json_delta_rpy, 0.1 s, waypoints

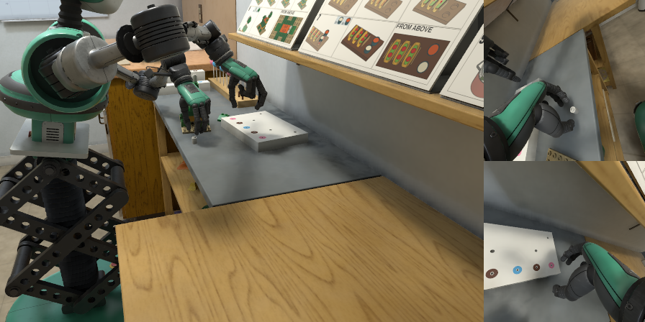R 527 -171 953, 0 0 -100, 86 -50 0, 53, tips 15 13 124, 24 81 126, 6 81 125, -10 40 66, -21 39 59. L 385 -81 868, 0 0 -100, -42 91 0, 36, tips 15 -22 124, 24 -73 126, 6 -73 125, -10 -41 65, -22 -39 60. Base. Camera 162 -1233 1267, 29 87 -40, 95 -32 -1

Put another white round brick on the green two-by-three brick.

{"right": {"position": {"x": 0.0, "y": 0.2, "z": 0.0}, "rotation": {"roll": -0.2, "pitch": 0.0, "yaw": -0.1}, "thumb": {"thumb_x": 0.2, "thumb_y": -0.6, "thumb_z": 0.2}, "index": {"index_x": 0.0, "index_y": 0.1, "index_z": 0.2}, "middle": {"middle_x": 0.9, "middle_y": -0.1, "middle_z": 0.1}, "ring": {"ring_x": 0.0, "ring_y": -0.1, "ring_z": 0.0}, "little": {"little_x": 0.3, "little_y": 0.1, "little_z": -0.7}}, "left": {"position": {"x": -6.4, "y": -6.4, "z": -0.1}, "grip": 0.39, "thumb": {"thumb_x": -0.2, "thumb_y": 0.4, "thumb_z": 0.0}, "index": {"index_x": 0.0, "index_y": -0.2, "index_z": -0.5}, "middle": {"middle_x": 0.0, "middle_y": -0.1, "middle_z": 0.0}, "ring": {"ring_x": 0.0, "ring_y": -0.1, "ring_z": -0.4}, "little": {"little_x": 0.2, "little_y": -0.5, "little_z": -0.4}}, "base": {"forward": 0.0, "left": 0.6, "turn_left": 0.0}}
